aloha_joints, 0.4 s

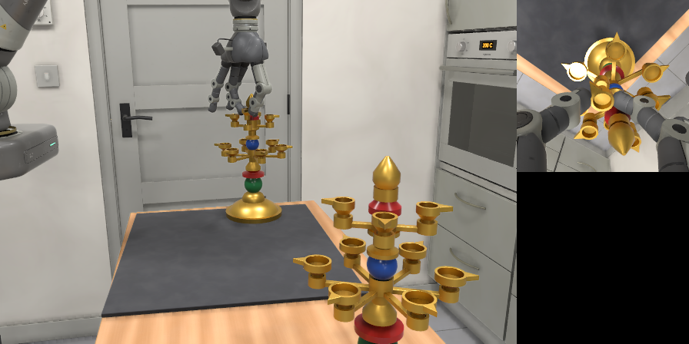R joints 17 32 38 85 -44 83 -132, 641 101 301, -1 0 -100, -67 74 0, 20, tips 0 -24 175, 30 95 176, 0 20 178, -30 95 176. Torso joints 841. Base. Camera 616 -1077 438, 4 97 -25, 100 -5 -2
[0.291, 0.554, 0.662, 1.489, -0.769, 1.452, -2.305, 0.13, 0.000, -0.024, 0.175, 0.030, 0.095, 0.176, 0.000, 0.020, 0.178, -0.030, 0.095, 0.176, 0.841, 0.000, 0.000, 0.000]

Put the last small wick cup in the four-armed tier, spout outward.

[0.292, 0.557, 0.663, 1.495, -0.766, 1.435, -2.296, 0.04, 0.000, -0.016, 0.173, 0.030, 0.095, 0.176, 0.000, 0.009, 0.174, -0.030, 0.094, 0.176, 0.841, 0.000, 0.000, 0.000]
